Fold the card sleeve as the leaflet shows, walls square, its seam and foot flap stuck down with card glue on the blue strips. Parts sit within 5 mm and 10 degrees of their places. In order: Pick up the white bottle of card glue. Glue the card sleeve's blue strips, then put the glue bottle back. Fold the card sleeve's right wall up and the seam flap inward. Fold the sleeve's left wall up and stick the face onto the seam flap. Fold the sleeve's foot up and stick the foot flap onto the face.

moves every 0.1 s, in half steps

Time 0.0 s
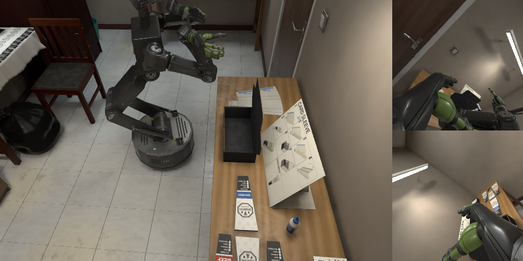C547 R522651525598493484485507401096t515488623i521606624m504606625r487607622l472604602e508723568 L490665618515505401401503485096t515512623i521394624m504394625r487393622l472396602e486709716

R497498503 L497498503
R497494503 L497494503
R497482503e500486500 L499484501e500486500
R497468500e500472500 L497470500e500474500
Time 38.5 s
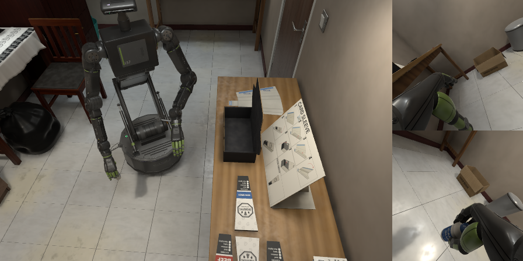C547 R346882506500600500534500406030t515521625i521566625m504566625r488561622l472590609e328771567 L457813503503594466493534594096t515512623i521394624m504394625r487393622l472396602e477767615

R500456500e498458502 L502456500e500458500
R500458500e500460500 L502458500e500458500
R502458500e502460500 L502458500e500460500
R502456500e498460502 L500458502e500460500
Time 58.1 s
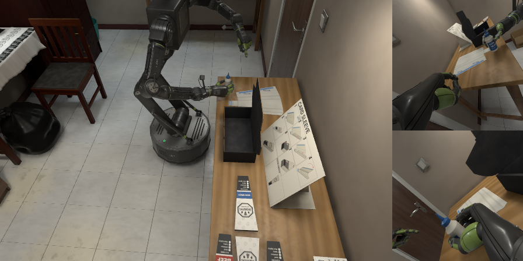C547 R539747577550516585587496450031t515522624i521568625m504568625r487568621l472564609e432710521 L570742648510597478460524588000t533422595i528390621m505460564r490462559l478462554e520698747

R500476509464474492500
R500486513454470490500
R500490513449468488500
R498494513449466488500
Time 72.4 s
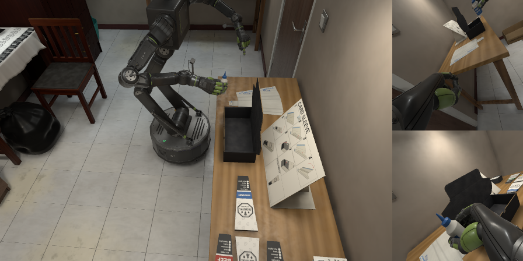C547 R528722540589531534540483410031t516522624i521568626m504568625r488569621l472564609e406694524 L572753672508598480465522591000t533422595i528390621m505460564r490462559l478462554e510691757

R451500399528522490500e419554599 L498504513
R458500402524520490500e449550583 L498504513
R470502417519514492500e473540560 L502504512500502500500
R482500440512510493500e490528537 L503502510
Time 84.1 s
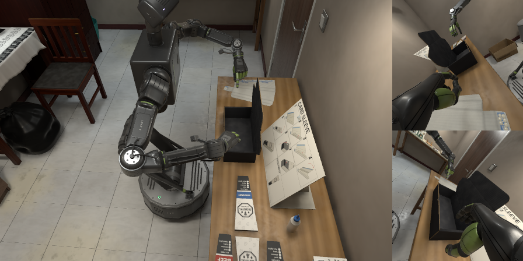C547 R524731440513597523548474584068t515505625i521588626m504588626r487589621l473590609e437684388 L554750580503597474490526596000t533422595i529390621m505460564r490462559l478462554e485693643

hold
hold
hold
R503498501
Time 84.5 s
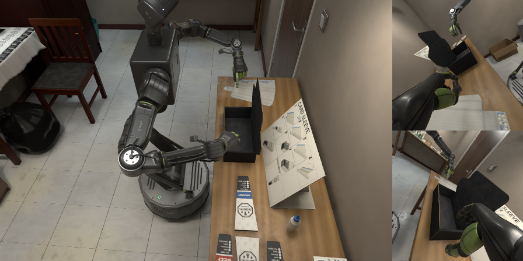C547 R524731440513596523548474583068t515505625i521588626m504588626r487589621l473590609e437685388 L554750580503597474490526596000t533422595i529390621m505460564r490462559l478462554e485693643

R503500501
L499498503
hold
hold
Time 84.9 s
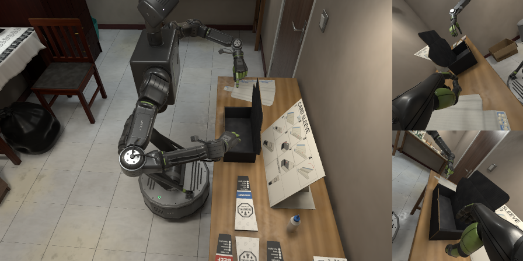C547 R525731440513596523548474583068t515505625i521588626m504588626r487589621l473590609e437684388 L554750581503597474490526596000t533422595i529390621m505460564r490462559l478462554e485693643

hold
Re499510503
Re495534510
Re495554518
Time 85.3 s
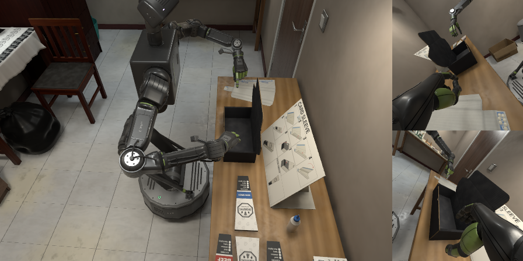C547 R524731440513597523548474583068t515505625i521588626m504588626r487589621l473590609e437688389 L554750581503597474490526596000t533422595i529390621m505460564r490462559l478462554e485693643

Re495562523
R499498503500498500500e500568527
Re504568530
Re504564532
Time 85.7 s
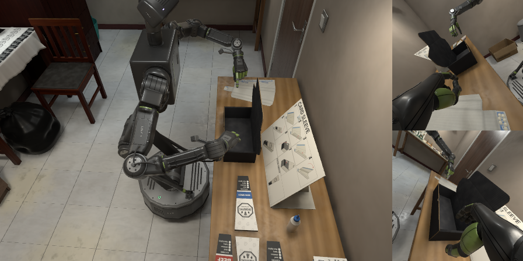C547 R525731440513597523548474584068t515505625i521588626m504588626r487589621l473590609e437702394 L554750581503597474490526596000t533422595i529390621m505460564r490462559l478462554e485693643

hold
hold
Re501506502
hold
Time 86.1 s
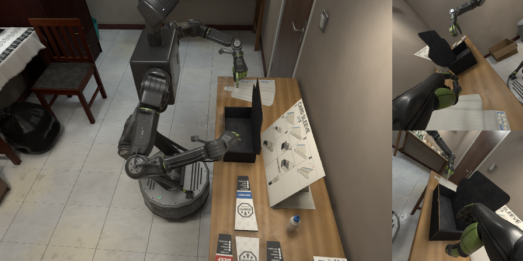C547 R525731440513597523548474584068t515505625i521588626m504588626r487589621l473590609e437707397 L554750581503597474490526596000t533422595i529390621m505460564r490462559l478462554e485693643

hold
hold
B499504499
B498512496
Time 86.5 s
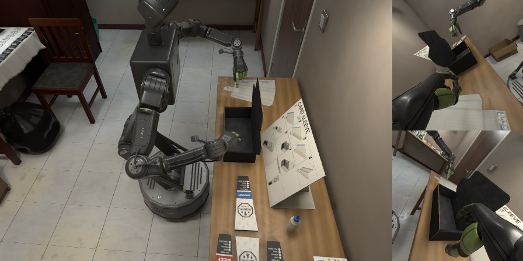C547 R524731440513597523548474584068t515505625i521588626m504588626r487589621l473590609e437707398 L554750581503597474490526596000t533422595i529390621m505460564r490462559l478462554e485693643

B497521493
B495529490
B494536488
B493543486
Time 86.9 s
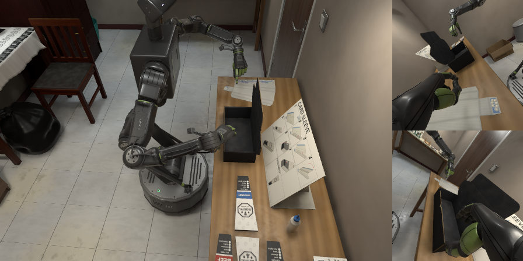C547 R520731452513597522551474582068t515505625i521588626m504588626r487589621l473590609e433707410 L554750592502597474493526596000t533422595i529390621m505460564r490462559l478462554e488693654

B492549484
B491555482
B491559481
B490562480
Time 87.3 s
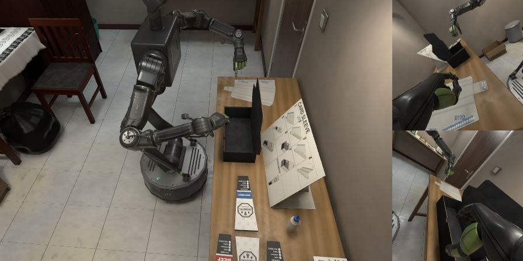C547 R515731472515597522555474579068t515505625i521588626m504588626r487589621l473590609e425707434 L556750610501597474499526597000t533422595i529390621m505460564r490462559l478462554e493693675

B490564479
B490566478
B490565478
B490563479
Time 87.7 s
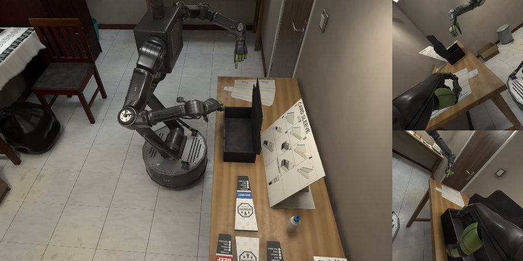C547 R509731497516597520560474576068t515505625i521588626m504588626r487589621l473590609e417707464 L560750631499597474505526596000t533422595i529390621m505460564r490462559l478462554e501693699

B490562479
L499498498 B491559481
B491554482
B492548484
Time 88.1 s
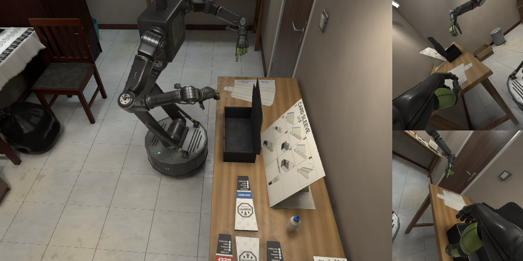C547 R506731518517597519564474572068t515505625i521588626m504588626r487589621l473590609e412707491 L564750649497597474510526596000t533422595i529390621m505460564r490462559l478462554e509693722

B493542486
B495535489
B496528491
B497520493
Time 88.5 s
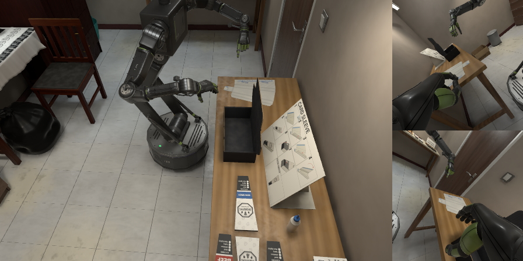C547 R505731530518597519567474570068t515505625i521588626m504588626r487589621l473590609e410707508 L567750660496597474513526596000t533422595i529390621m505460564r490462559l478462554e515693735

B498511496
hold
hold
hold
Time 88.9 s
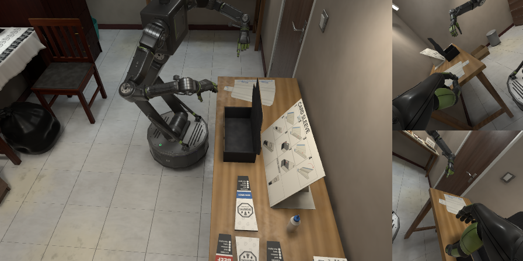C547 R504731531518597519567474570068t515505625i521588626m504588626r487589621l473590609e409707511 L567750660496597474514526596000t533422595i529390621m505460564r490462559l478462554e516693737

hold
hold
hold
hold
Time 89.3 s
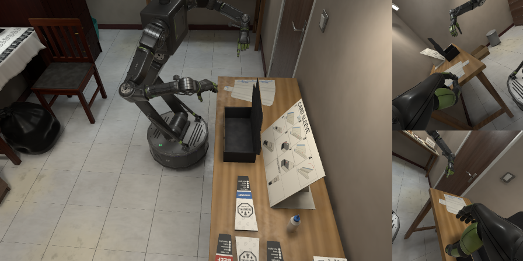C547 R504731532518597519567474570068t515505625i521588626m504588626r487589621l473590609e409707511 L567750660496597474514526596000t533422595i529390621m505460564r490462559l478462554e516693737

hold
hold
Rt502501500i500502500l500499501
Rt525515500i501511498m500508501r500502500
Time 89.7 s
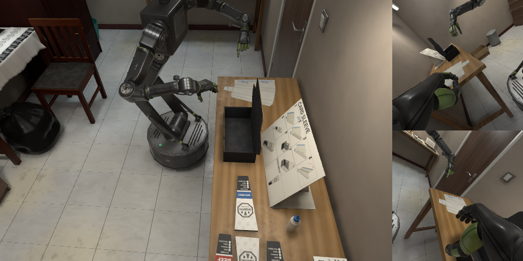C547 R504731531518597519567474570068t517506625i521589626m504588626r487589621l473590609e409707511 L567750660496597474514526596000t533422595i529390621m505460564r490462559l478462554e516693737

Rt550540489i503532490m500525500r499515499l498505498
Rt553564472i504544480m500549488r497535492l494513494
Rt527575456i504538479m501553478r496542486l490527484
Rt492565457m501539477r496536482l489531477
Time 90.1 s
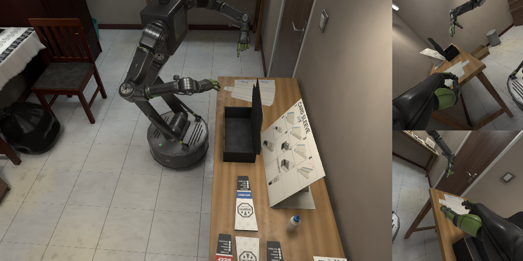C547 R504731531518597519567474570047t575577593i525634606m504642612r484628612l466606601e409707511 L567750660496597474514526596000t533422595i529390621m505460564r490462559l478462554e516693737

Rt482539473i502509492m501516488r498522484l492520483
Rt490514490i501504496m500504496l496510490
Rt495501502i501497503m500485512r500499500
Rt494491512i502489510m500430521r502458520l501486511
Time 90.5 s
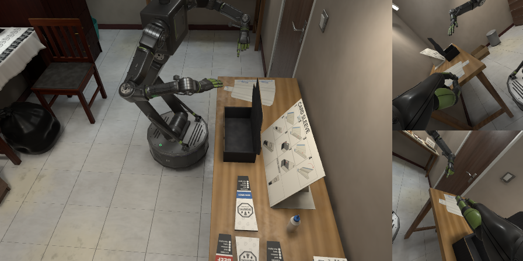C547 R504731531518597519567474570024t559601577i527638603m505643612r483640603l460621587e409707511 L567750660496597474514526596000t533422595i529390621m505460564r490462559l478462554e516693737

Rt486484517i502476517m501394488r506408505l509441516
Rt478481514i502480513m501410451r507403460l517418487
Rt479486508i501487508m501456440r505438441l514435458
Rt487492503i500492504l511472455
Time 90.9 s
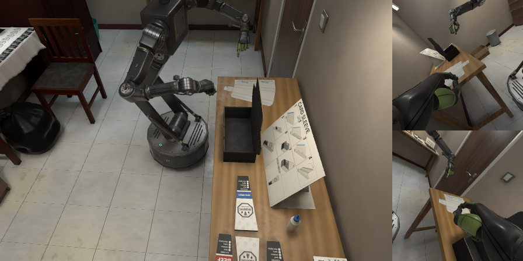C547 R504731531518597519567474570000t535582594i529616618m505540571r490536569l477537571e409707511 L567750660496597474514526596000t533422595i529390621m505460564r490462559l478462554e516693737

Rt495496500i500493503l504497476
Rt500497501m500500496r500501494
R505502504l500501495 L497500492
R519508512497498502500 L497502469504500500500
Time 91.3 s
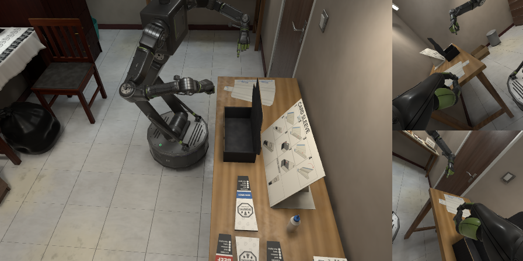C547 R505732532518597519567474570000t533579595i529610621m505540564r490537559l478537556e410707511 L567750659496597475514525596000t533422595i529390621m505460564r490462559l478462554e516693737

R535516518493496504500t500499500l500500498 L494504442506500498500
R547522522493496507500l500500499 L494506419509500499500
R552526526493496507500 L492508405511500498500
R557528530492496505500 L492508401511500498500
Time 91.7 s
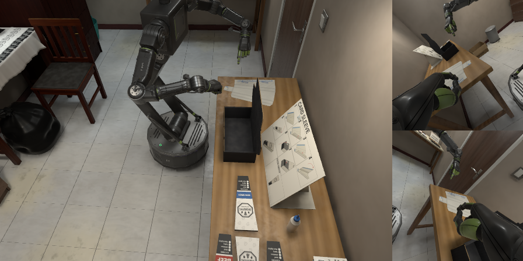C547 R515737537512598513566482573000t533578594i529610621m505540564r490537559l478537554e421706507 L566752641497598482514518597000t533422595i529390621m505460564r490462559l478462554e522698729

R559532534490494506500 L490508402511500498500
R559534534491494508500 L490508402511498498500e544516435
R556538533491496508500 L490508402510498496500e543512430
R551544529492496505500 L490508405510500496500
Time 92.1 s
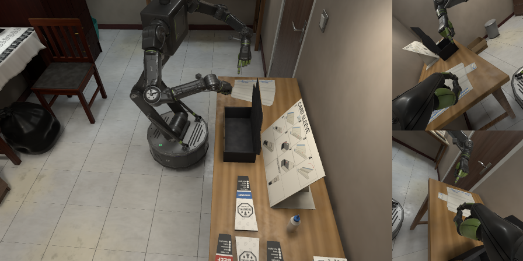C547 R528746543505600507564492576000t533578594i529610621m505540564r490537559l478537554e438714509 L565755620499599490514510599000t533422595i529390621m505460564r490462559l478462554e532702715

R548546527492496505500 L490508405511500498500
R542544526492496505500 L489510403511500498500
R538540523493496504500 L485514412511500498500
R533536519495496503500 L482520431508500497500
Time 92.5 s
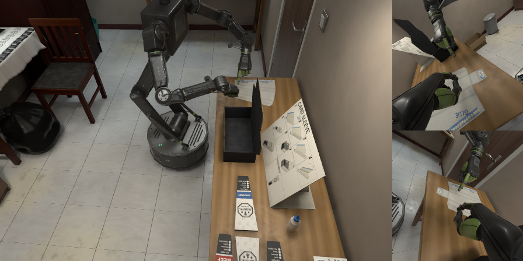C547 R537756547500600502562498579000t533578594i529610621m505540564r490537559l478537554e450719515 L562758600499600498514502599000t533422595i529390621m505460564r490462559l478462554e538705696

R524526516497498502500 L485518453506500498500
R511512510 L492510479
R502500503497500499500
hold
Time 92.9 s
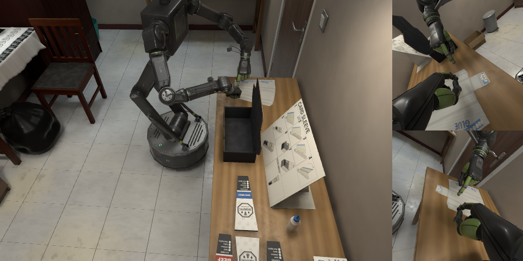C547 R540758548500600500561500579000t533578594i529610621m505540564r490537559l478537554e454720517 L561760596500600500514500599000t533422595i529390621m505460564r490462559l478462554e539706690

hold
hold
R500516507492500505500 L498502501509500499500
R503532512484500512500 L498506501519500497500
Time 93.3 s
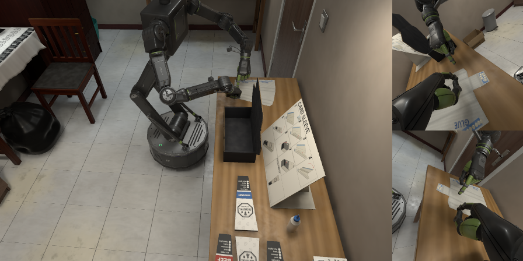C547 R540761549497600496561505579000t533578594i529610621m505540564r490537559l478537554e455720517 L561761596500600505514495599000t533422595i529390621m505460564r490462559l478462554e540706689

R503530512486500511500 L500508500523500495500
R503522508490500506500 L501510502521500496500
R499516506495500503500 L498510501517500497500
R498510504497500502500 L497510499512500497500
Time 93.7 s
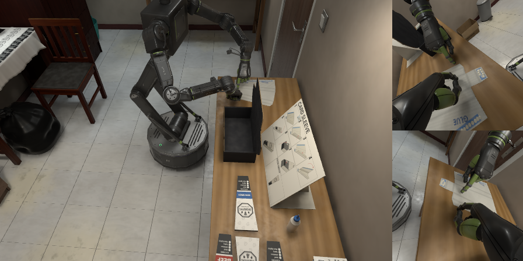C547 R540766550492599490561513578000t533578594i529610621m505540564r490537559l478537554e459721520 L561763597503598519513481597000t533422595i529390621m505460564r490462559l478462554e542704683

R498508504 L498516504
R499508503 L500520507
Ri499499501 L500516507
R498508501
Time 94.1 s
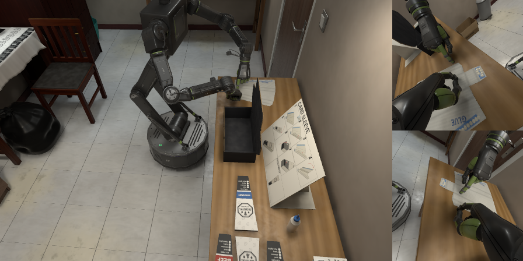C547 R541766550492599490561513578000t533578594i529609622m505540564r490537559l478537554e459722520 L561765597503598519513481597000t533422595i529390621m505460564r490462559l478462554e541705682

hold
Ri500501500
Ri500502500
hold
R497508502i499502499
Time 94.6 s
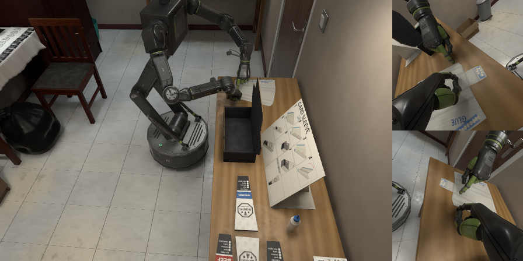C547 R541766550493599490561512578000t533578594i529609622m505540564r490537559l478537554e459722520 L561765597503598518514482597000t533422595i529390621m505460564r490462559l478462554e541705682

R498504504i499501499 L499516506i499501501
R499500506 L499518506
R502498511 L497520507
R505500516
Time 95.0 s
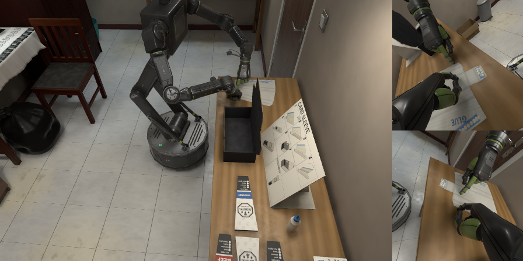C547 R541766551492599490561513578000t533578594i528610621m505540564r490537559l478537554e460722520 L561765597503599517514483598000t533422595i530390621m505460564r490462559l478462554e541705682

R506500517i501501500
R506500517
Li498501500
R501502509i502510496
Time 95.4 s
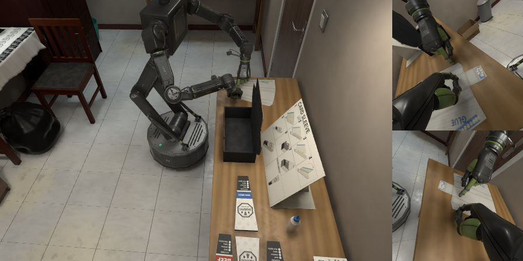C547 R542765553492599489561514578000t533578594i527602624m505540564r490537559l478537554e462722521 L561765597503599516514483598000t533422595i529390622m505460564r490462559l478462554e541705683

Ri502512496
Ri503513495
hold
R498498504i503514495
R498492501i503512495
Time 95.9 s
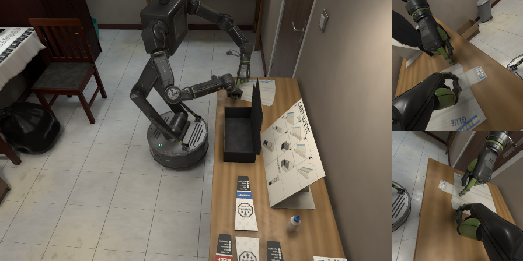C547 R541765553491599488561514578000t533578594i528605623m505540564r490537559l478537554e461722521 L561765597503599516514483598000t533422595i529391621m505460564r490462559l478462554e541705683

R500484504i503513495 Li498500500
R501478509i503514494
R502472511
R504470514i503514494 Li497501501
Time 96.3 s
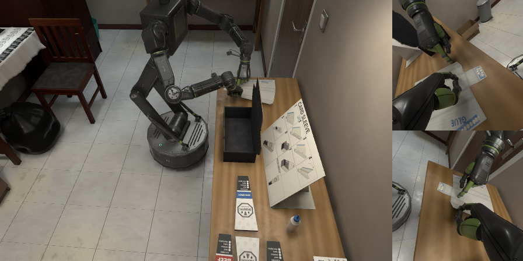C547 R542761553491599488561515578000t533578594i528607622m505540564r490537559l478537554e462721520 L561765597503599516514483598000t533422595i529390621m505460564r490462559l478462554e541705683

R506470517i504515494
R506472517503498498500i503515493
R499488506508498495500 Li498500501
R493510488514500491500i502513493
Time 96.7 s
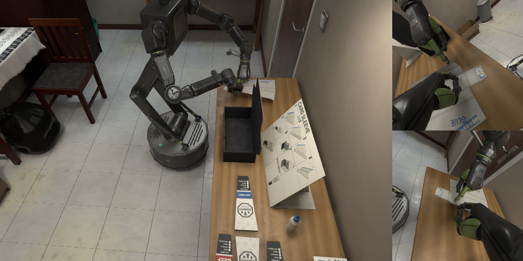C547 R542757554494600492561510579000t533578594i530617618m505540564r490537559l478537554e463720520 L561765597503599516514484598000t533422595i529390622m505460564r490462559l478462554e541705683

R488534477518500487500
R486548474519500486500i501503498 Li498501500
R490554480519500486500i499493504
R495550492518502487500i498491505
